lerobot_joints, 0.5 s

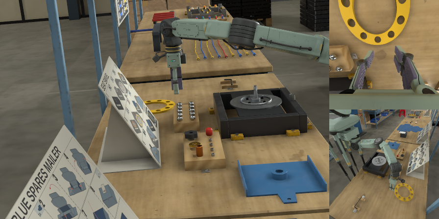R joints 0 107 104 55 68 88 -49, 817 -298 71, 0 0 -100, -7 -100 0, 54. Torso joints 618. Base. Camera 797 1758 614, 4 -96 -29, -100 -1 -9
{"j1.pos": -0.5, "j2.pos": 107.0, "j3.pos": 104.2, "j4.pos": 55.4, "j5.pos": 67.7, "j6.pos": 88.4, "j7.pos": -48.7, "grip.pos": 45, "t1.pos": 618.1, "forward.pos": 0.0, "left.pos": 0.0, "turn_left.pos": 0.0}

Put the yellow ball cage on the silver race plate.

{"j1.pos": -1.1, "j2.pos": 105.3, "j3.pos": 108.5, "j4.pos": 42.8, "j5.pos": 66.4, "j6.pos": 89.0, "j7.pos": -78.1, "grip.pos": 45, "t1.pos": 618.1, "forward.pos": 0.0, "left.pos": 0.0, "turn_left.pos": 0.0}
